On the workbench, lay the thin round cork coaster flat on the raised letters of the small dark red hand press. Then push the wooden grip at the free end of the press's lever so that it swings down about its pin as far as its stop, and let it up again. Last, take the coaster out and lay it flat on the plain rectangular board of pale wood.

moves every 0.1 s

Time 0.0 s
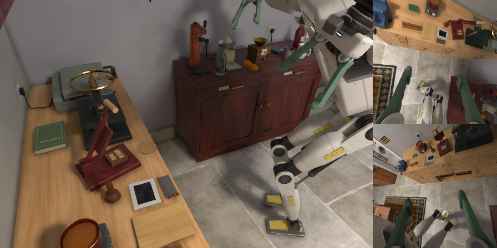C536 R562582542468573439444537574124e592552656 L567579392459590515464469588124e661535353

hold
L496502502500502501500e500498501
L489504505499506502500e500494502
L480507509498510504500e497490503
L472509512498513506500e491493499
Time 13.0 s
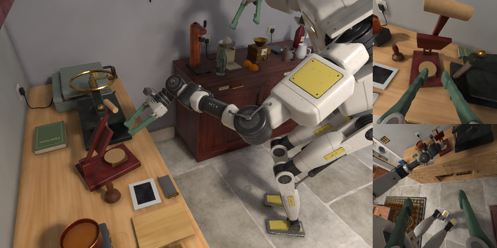C536 R562582542468573439444537574124e592552656 L440655455423556468456490589030e550622412

L501446508504504502463
L497446506503504502500
L495446505503504503500
L495446505503504503500
L494446504504504503500
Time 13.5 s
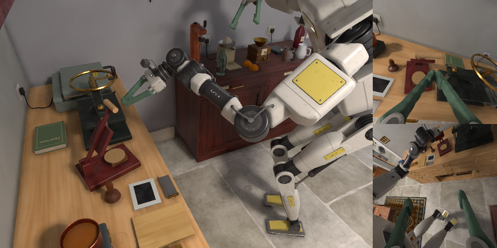C536 R561582542468573439444537574124e592552656 L438626458419554478464482592000e550621412

L491450501504503503500
L481464492503502502500e494497514
L472481483502502502500e495497511
L468501478
L468514475
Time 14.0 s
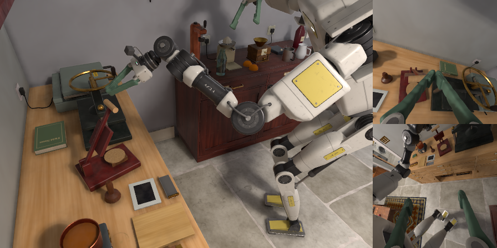C536 R561582542468573440444537574124e592552656 L426615452417553484467477592000e547620418

L471520477
L477520481
L491520492499501502500
L505521503498501503500
L516524512496500504500
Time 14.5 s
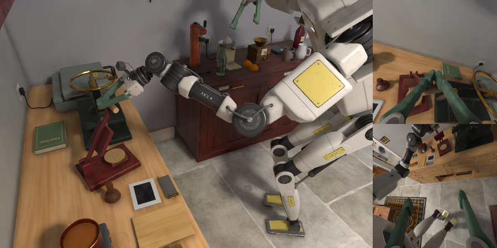C536 R561582542468573439444537574124e592552656 L420624447415550483469478592000e547619415

L522528518495499505500
L525536521494500506500
L524540520494500507500e508504486
L522545518494500506500e505505496
L520549517493500507500e501503502
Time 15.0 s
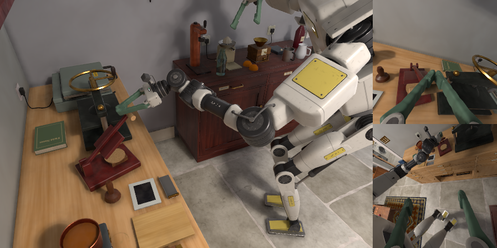C536 R562582542468573439444537574124e592552656 L432639457410538479471483594000e551621408

L517551513493500507500
L514554511493500507500
L510553507494499507500
L507550505494499507500
L505542502494499506500
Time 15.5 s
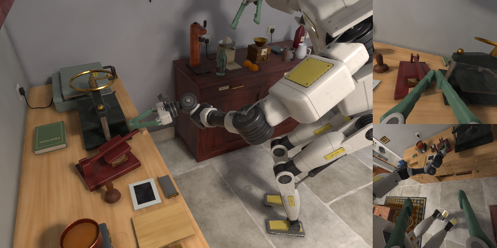C536 R562582542468573440444537574124e592552656 L439660462406523476473490596000e551624415

L503535500495500505500
L502531499497500503500
L501531499497500503500
L500530498
L499530497
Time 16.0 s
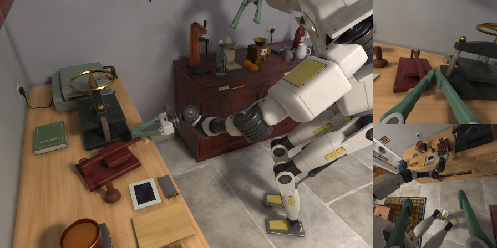C536 R562582542468573439444537574124e592552656 L440670463405516475473492596000e553629423

L499528497499500501500
L499533497
L499534497
hold
L494507499500500499500
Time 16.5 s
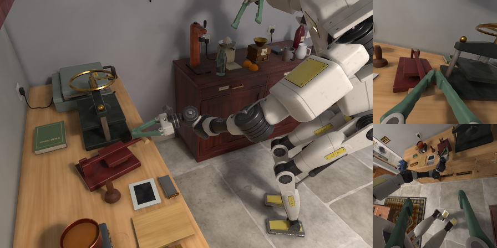C536 R563582542468573439443537574124e592552656 L440671463405517475473492596000e553630425

hold
hold
hold
hold
L500509500
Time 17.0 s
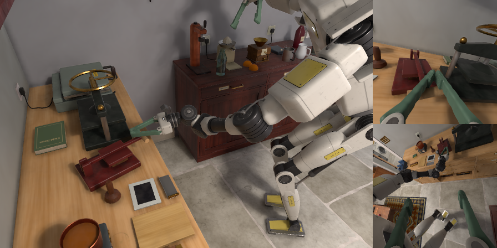C536 R562582542468573439444537574124e592552656 L438670463405517475473492596000e553629424

hold
L500508500
hold
R498501500 L501507499
L501508499
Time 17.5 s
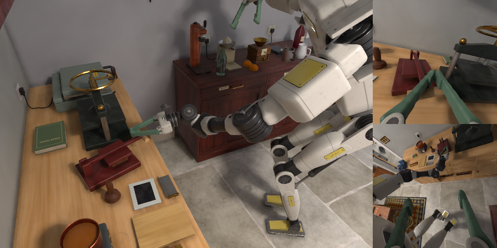C536 R562582542468573439444537574124e592552656 L438669463405517475473492596000e553629423

L501508499
L501507499
L501507499
L501508499
hold
